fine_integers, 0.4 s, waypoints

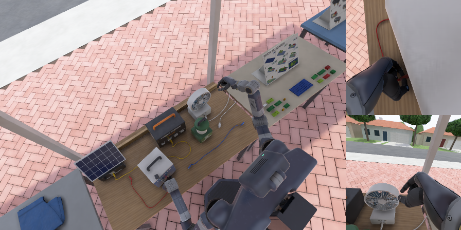R 581 -366 368, 43 40 -81, 87 -43 25, 0, tips 15 35 125, 16 58 125, 6 43 74, -10 40 66, -22 39 60. L 449 273 36, 40 -54 -74, 8 -78 62, 0, tips 19 -35 107, 19 -56 108, 7 -45 63, -10 -43 56, -22 -42 51. Base. Camera 122 294 1426, 44 -25 -87, -67 -74 -13
58092,-36629,36848,-24026,-16135,-9391,48,1500,3525,12476,1584,5797,12549,643,4349,7429,-975,4003,6608,-2159,3926,5967,44870,27272,3626,24464,2819,4806,0,1912,-3535,10650,1883,-5562,10811,672,-4487,6284,-1030,-4343,5569,-2173,-4169,5100,0,0,0

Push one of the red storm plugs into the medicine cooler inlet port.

58057,-36622,36866,-24044,-16254,-9381,62,1490,3545,12471,1571,5800,12533,642,4345,7435,-905,4022,6587,-2132,3843,5910,44419,27311,3687,24467,2859,4798,94,2258,-5873,9103,2397,-3401,9186,671,-4470,6363,-969,-4203,5663,-2144,-4162,5120,-29,-31,2
